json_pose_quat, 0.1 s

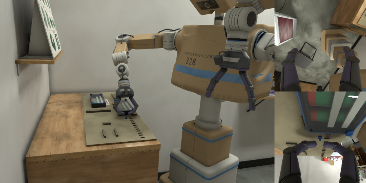R 334 -239 26, 17 46 -87, -94 35 0, 17, tips 0 -17 130, 0 17 131. L 279 254 233, 0 0 -100, 0 -100 0, 126, tips 0 75 146, 0 -74 147. Base. Camera 894 617 413, -57 -79 -25, -82 58 4
{"right": {"position": [0.334, -0.239, 0.026], "rotation": [0.209, -0.552, 0.793, 0.147], "gripper": 0.017, "thumb": [0.000, -0.017, 0.130], "index": [0.000, 0.017, 0.131]}, "left": {"position": [0.279, 0.254, 0.233], "rotation": [0.001, -1.000, 0.000, 0.001], "gripper": 0.126, "thumb": [0.000, 0.075, 0.146], "index": [0.000, -0.074, 0.147]}, "base": [0.000, 0.000, 0.000]}

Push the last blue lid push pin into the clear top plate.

{"right": {"position": [0.334, -0.239, 0.016], "rotation": [0.211, -0.552, 0.793, 0.147]}}
